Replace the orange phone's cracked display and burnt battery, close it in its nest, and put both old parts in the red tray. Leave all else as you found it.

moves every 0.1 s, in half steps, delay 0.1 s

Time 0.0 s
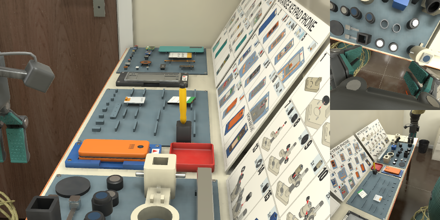C523 R452566350500600499493499400112e397441433

hold
R500496500
R500490500e500490500
R500482500e500480500
R499472503e502470499
R499464503e500464500
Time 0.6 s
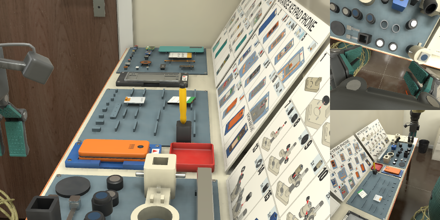C523 R452563350500600499493499400112e396439433

R500456500e498460501
R500450500e497460504
R500450500e495458504
R500456500e498458501
R500460500e500460500
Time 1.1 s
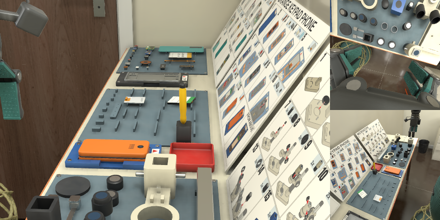C523 R452550350500600499493499400112e396429434

R500460500e500460500
R500460500e502460499
R501460502e500458500
R501458502e498460501
R500458500e500460500
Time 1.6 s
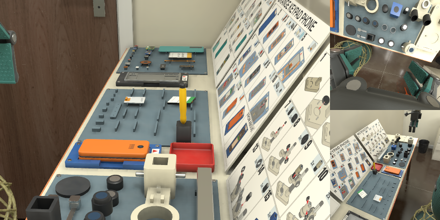C523 R452539350500600499493499400112e396417434

R498462501e502460499
R500460500e500460500
R500460500e500460500
R500458500e500460500
R501460502e500460500
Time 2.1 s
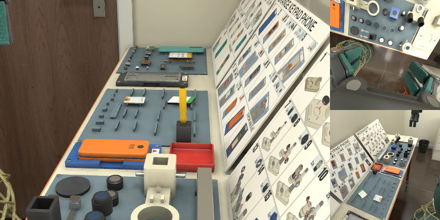C523 R452528350500600499493499400112e396406434

R501460502e500460500
R498462501e502460499
R498458501e500458500
R500458500e499458498
R500460500e500460500
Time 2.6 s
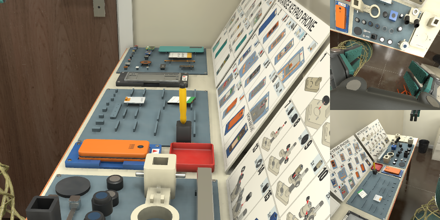C523 R452517350500600499493499400112e396395434

R500460500e500462500
R501462502e500460500
R501462502e502460499
R500460500e502460499
R500464500e504460498
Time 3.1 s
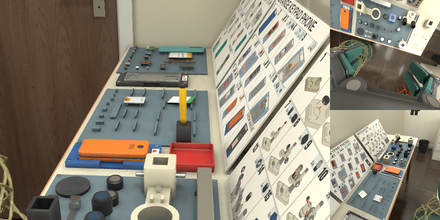C523 R452506350500600499493499400112e396384434

R498474501e506462495
R498484501e503474496
R501492502
hold
hold
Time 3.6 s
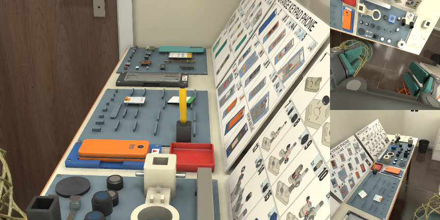C523 R452501350500600499493499400112e397376433

hold
hold
B497500500
B486500500
B472500500
B463500501
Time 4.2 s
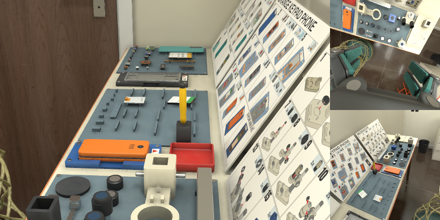C523 R450501351500600499493499400112e394377434

B464500501
B474500501
hold
hold
hold
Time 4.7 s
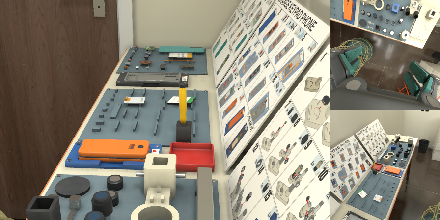C523 R434500352501600499494499400112e379376435

hold
hold
R501502502
R504508505502500504500
R502516510503500505500e510502489
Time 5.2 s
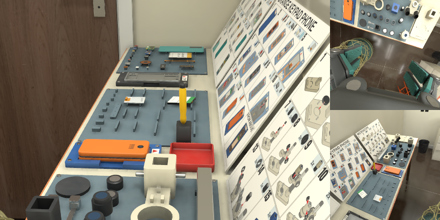C523 R435501352501600499493499400112e379377435

R503524516504498509500e510500480
R503532521504498514500e519502474
R505542526505498515500e525504469
R504550533507498519500e529506462
R501556539506496522500e534508455
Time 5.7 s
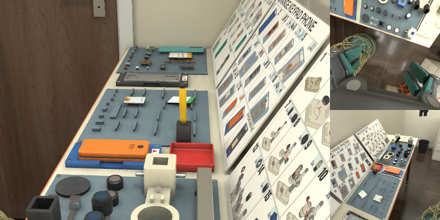C523 R436509357490599503495502400112e384377429

R500558544506496523500e538510449
R500562548505496526500e542512443
R497564550504494527500e544518438
R496564553504492527500e546520433
R494564558504490527500e550526426
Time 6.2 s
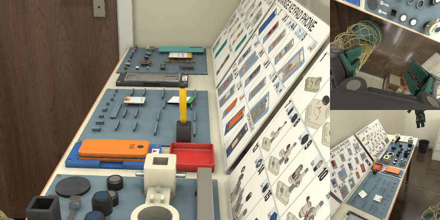C523 R436526369467594506498505400112e396381416

R495562560501490526500e549530425
R495560560497488523500e550534422
R495556560498488519500e548538418
R497552561497488517500e547544416
R499548560497486512500e545548415
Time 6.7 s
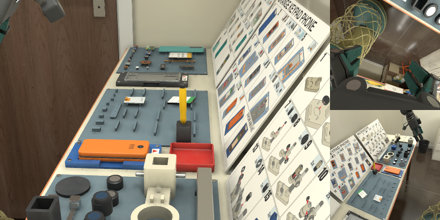C523 R435543385445584500507505400112e410389396

R504544560496486506500e541552413
R508540560494486501500e538556412
R514534559494488496500e535560413
R519528560496492491500e529562416
R522524558499494487500e523564417
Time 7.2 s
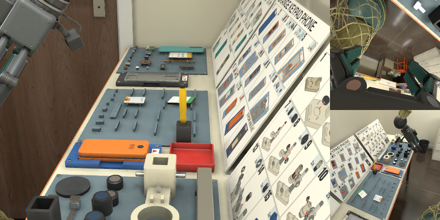C523 R437554401442580487521499402112e422404374

R526518556499496483500e520566418
R532510556499500478500e514566421
R538504553503502477500e509564425
R540500548503504474500e505564429
R540494543503508474500e502562433
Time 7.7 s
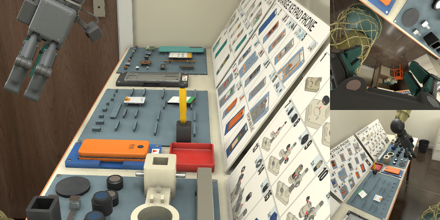C523 R445559417457589484523493403112e428422354

R541488541505512473500e497558437
R543484535505514473500e495554443
R542482529506514475500e493552446
R540480524507514477500e491548451
R536478521508514479500e490542459
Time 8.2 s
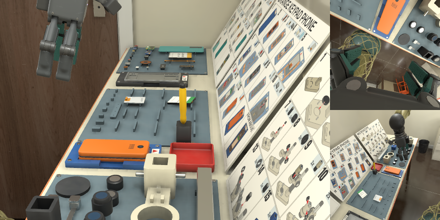C523 R457555427479597490511493401112e428437339

R534478515508514479500e488536464
R530480513507514481500e488530470
R524482509505512487500e493528475
R519486507504508489500e494526478
R515488504503506492500e493516485
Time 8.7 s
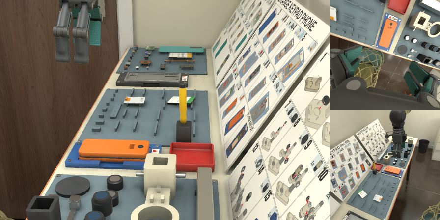C523 R466549431495600498497498400112e426446330

R508492503502504495500e496508491
R503496503
hold
hold
hold
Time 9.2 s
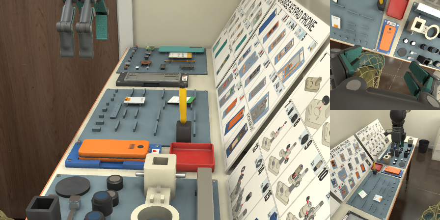C523 R468547432500600500494500400112e425449328

hold
hold
hold
hold
R499498503
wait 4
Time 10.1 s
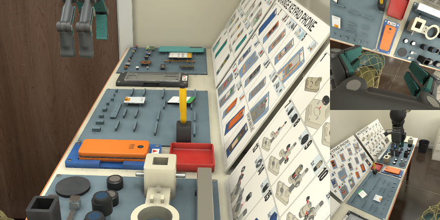C523 R468547432500600500494500400112e425449328

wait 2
R506518499500500500493
R513538499499500498480
R520558500e526526508
R524570500502502499486e530536508
R526580499e534538511
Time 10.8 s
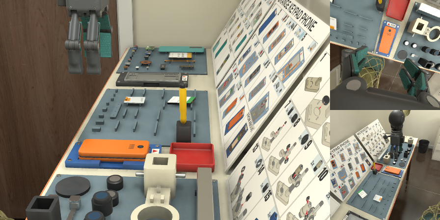C523 R470555432500600499494499400092e429452329

R528582498499500498489e537540514
R523580498e535542515
R518576501499500498496e532540512
R512568501
R508560498
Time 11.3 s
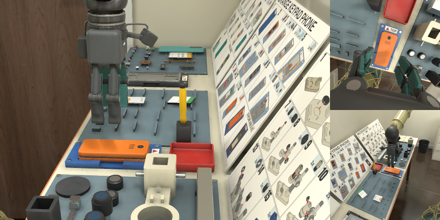C523 R477577432500600500493500400066e438463333

R504544498
R501526502502500499500
R498512501
hold
hold
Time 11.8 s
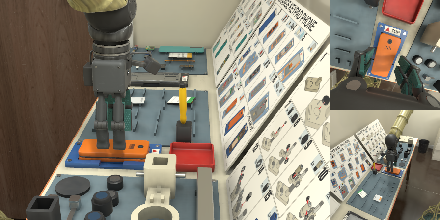C523 R478587432500600500493500400066e442468335

hold
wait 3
R499512503
R499526503e511520506
R499526503e511522504
R498520501500498500500
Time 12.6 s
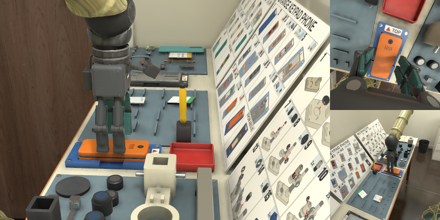C523 R478590432500600500493500400066e443469335

hold
hold
R501500502
hold
R500500500
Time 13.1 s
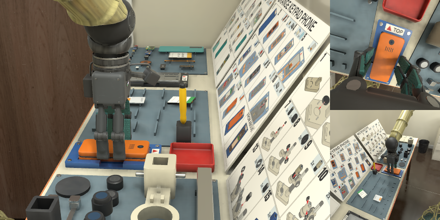C523 R478593432500600500494500400066e444471336

hold
R500500500500500500479
R500500500
hold
hold
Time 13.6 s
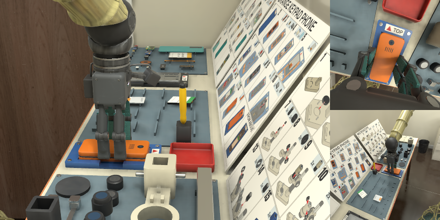C523 R478593432500600500494500400055e444471336

hold
hold
R498494501
R498486501
R500478500
R501474502
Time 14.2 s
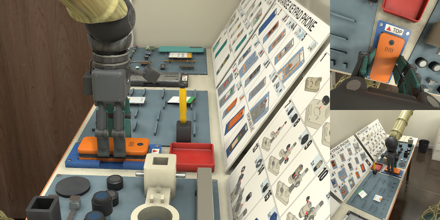C523 R478591432500600500494500400055e444470336

R502472508
R503474516e502490508
R509480529e514494520
R513486542e524492533
R518494558e538496549
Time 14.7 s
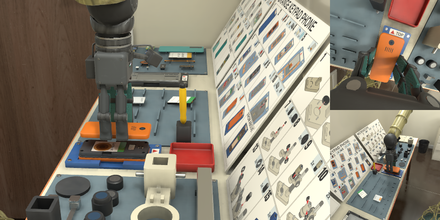C523 R479584436500600500494500400055e444467337

R521500570e546502560
R524502581e550504570
R527502587e550506574
R538502582e546510571
R549504572e540512567
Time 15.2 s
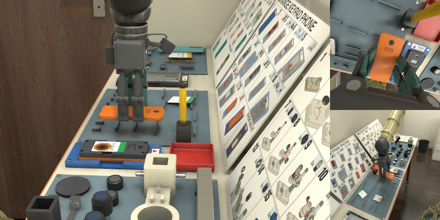C523 R486584457500600500494500400055e456467355

R565508554e532518556
R576512535e526522541
R573518519e521524530
R563522508e516526521
R550524503e512528512
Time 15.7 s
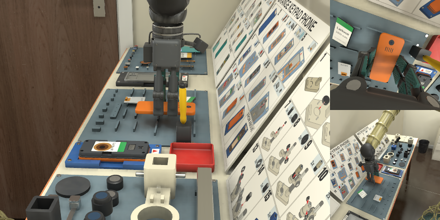C523 R504588468500600500494500400055e465472370

R534524502
R518518501
R508512498
hold
hold
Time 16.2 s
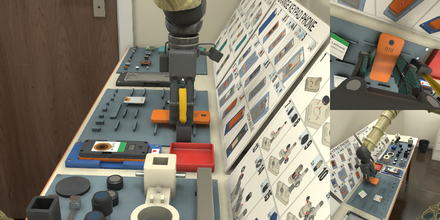C523 R511593469500600500494500400055e468477373

hold
R499502503
R501504502
R500504500
R500504500
R498506501
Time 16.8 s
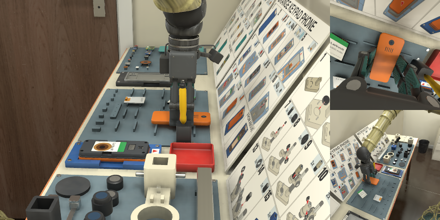C523 R511594469500600500494500400055e468477373

R498506501
R500500500
hold
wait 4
R498500501500500500510
R498500501500500500509
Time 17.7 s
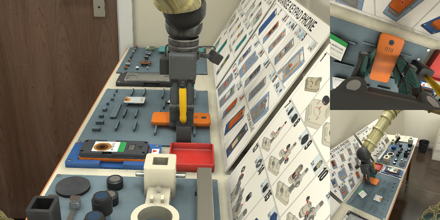C523 R511594469500600500494500400055e468478373

hold
hold
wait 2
R501494502
R500488500
R498482501
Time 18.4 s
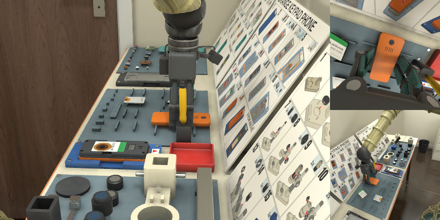C523 R511594469500600500494500400064e468477373

R496478500500500500497
R485476496500500504500
R470476492501500506497e489488481
R454476486501500511500e487494471
R442478479500500515496e484496466
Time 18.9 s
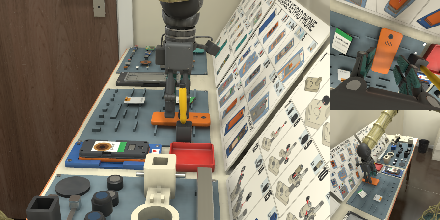C523 R507588468498600501494500400059e466473370

R433482465500500520500e478498453
R430488449502500523496e471506438
R433490432503500525500e465508430
R438490423501500526497e461506430
R442490421501500526500e459510431
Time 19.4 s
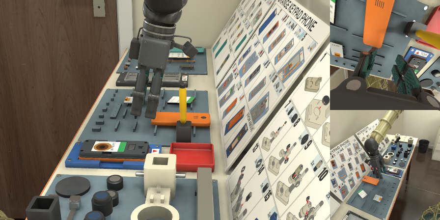C523 R490583456480598502494501400051e459473356

R445494424500500524500e461518434
R453498431499500522500
R460504441500500520500
R469506457500500515500
R478508471499500512500
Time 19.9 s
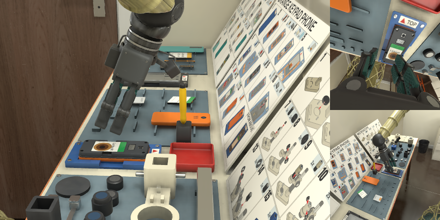C523 R476582437461592503494501400048e449476339

R488508484e492510488
R495506494499500503500
hold
hold
hold
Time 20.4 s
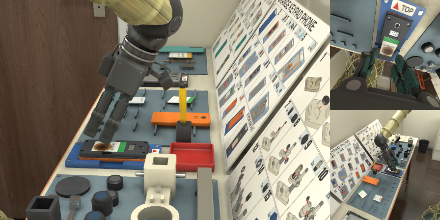C523 R473584432457590503494500400048e447478336

hold
R500500500
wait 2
R500514500
R499526498
R499526498
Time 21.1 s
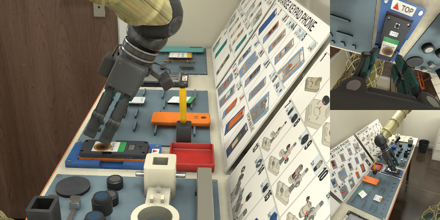C523 R473585432457590503494500400048e447479337

R500520500
hold
hold
R498500501
hold
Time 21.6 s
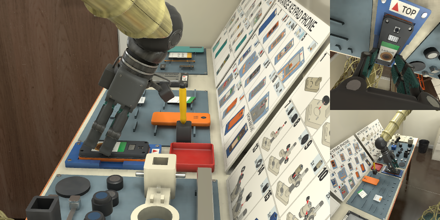C523 R473589432456590503494500400048e448480337

hold
hold
R501500502500500500482
hold
hold
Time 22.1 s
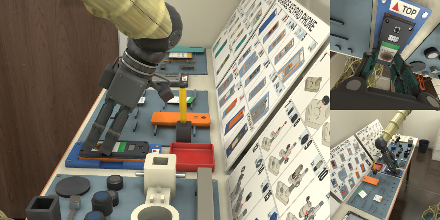C523 R473590432456590503494500400039e448480337

hold
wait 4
R500494500e498506496
R500488500
R500484500
R500478500
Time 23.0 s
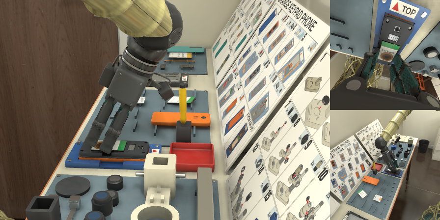C523 R473589432456590503494500400039e448481337

R507476501
R515478500
R532484498
R547490496e510504511
R564498495e517512518
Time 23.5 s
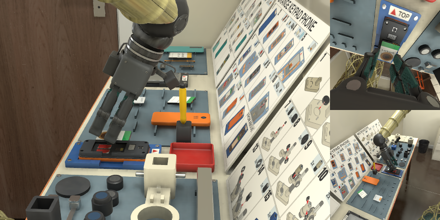C523 R477583432457590503494500400039e447477337

R577504495e523512525
R588508495e529514535
R591512493e529518535
R583514493e526518532
R570518494e522516529
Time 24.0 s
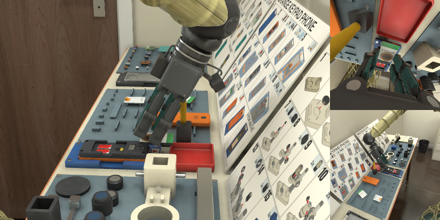C523 R498584430456590503494500400039e454482345

R553518495e518514525
R537514498e512512516
R520512500
R508508498
hold
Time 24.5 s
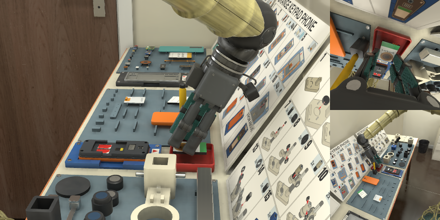C523 R511588429456590503494500400039e459486351

hold
hold
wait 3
R501502502
R499506503
R498508501
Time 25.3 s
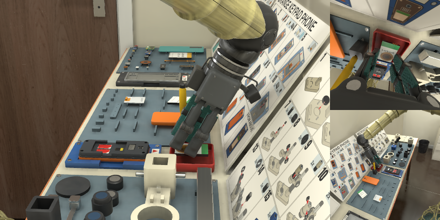C523 R512589429456590503494500400039e459486351

R498510501
R498510501
R498510501
R501508502
R501508502
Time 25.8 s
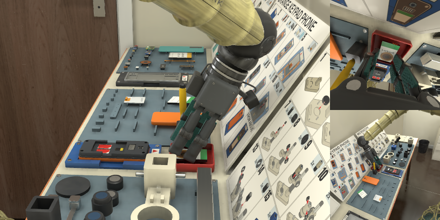C523 R511592429456590503494500400039e459487352

R500508500
R498508501
R498506501
R500500500
hold
hold
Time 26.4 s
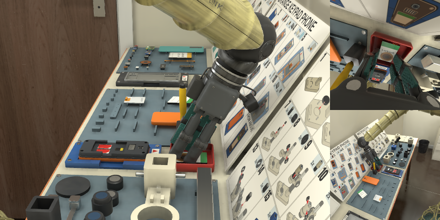C523 R512593429456590503494500400039e460488352

hold
hold
hold
R499500503500500500510
R499500503500500500506
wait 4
R500480500
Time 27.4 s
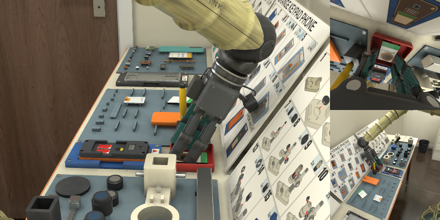C523 R511593429456590503494500400045e460488352

R500458500501500497497
R501440502499500487500e483460482
R501432502497500479495
R502430499498500472500
R502434499498500468496e463442468
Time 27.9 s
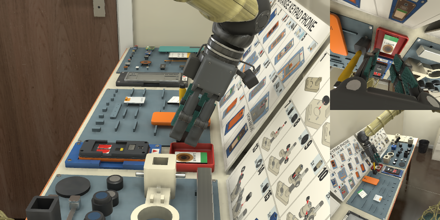C523 R512582429464593502494500400038e456479349

R503432501498500468500e462446469
R503434505498500468497e464448475
R500440529497500470500e478450495
R498452554498500477500e497456517
R498474567499500487500e516474535
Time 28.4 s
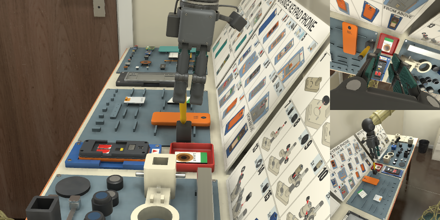C523 R512564431494600500494500400031e447464342

R497494565
R497504550500500500500
R499502531
R498500514
hold
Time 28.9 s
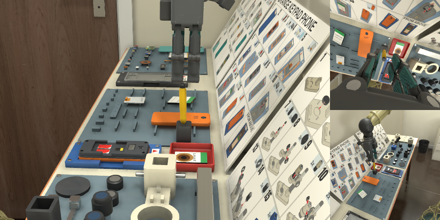C523 R511561446500600500494500400031e452459351

hold
hold
hold
hold
hold
R496512500502500495500
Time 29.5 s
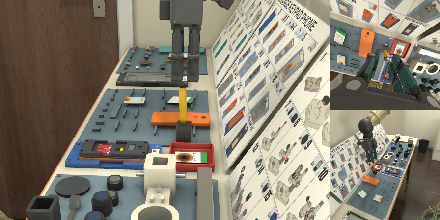C523 R511561446500600500494500400031e452459352

R492524497503500492500e494512483
R492530497502500495500e499518487
R499534498
R501536502
R501534502502500499500
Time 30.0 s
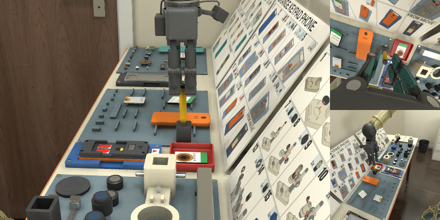C523 R510569446504600501494502400031e452462350

R501526502
R500520500
R500512500e504512500
hold
hold
